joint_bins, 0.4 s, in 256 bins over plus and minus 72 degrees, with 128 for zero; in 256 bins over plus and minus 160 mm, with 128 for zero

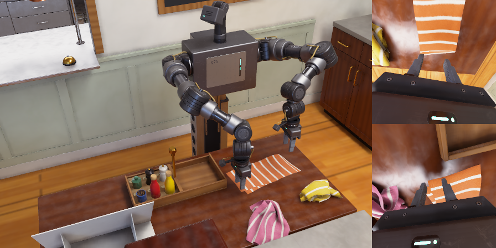R joints 96 7 -125 74 -58 15 69, 593 -124 39, 0 0 -100, -100 -1 0, 38. L joints 109 17 -120 99 -63 14 75, 529 151 132, -1 0 -100, -99 10 1, 50. Torso joints 763. Base. Camera 1743 -709 1272, -78 24 -57, 32 95 -4

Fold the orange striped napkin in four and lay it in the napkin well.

134 129 128 142 127 124 120 117 126 122 126 118 131 131 106 117 128 128 128 128
